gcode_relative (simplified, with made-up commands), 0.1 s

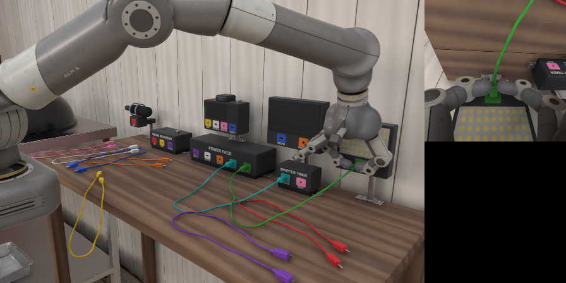R 668 -481 123, 36 5 -93, -2 100 5, 6, tips 0 -17 157, 30 126 155, 0 12 160, -30 126 155. Base. Camera -116 -783 392, 70 67 -25, 69 -72 0

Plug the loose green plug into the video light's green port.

G91 G1 X2.7 Y0.2 Z-0.2 A0.0 B0.0 C0.0 S0.0
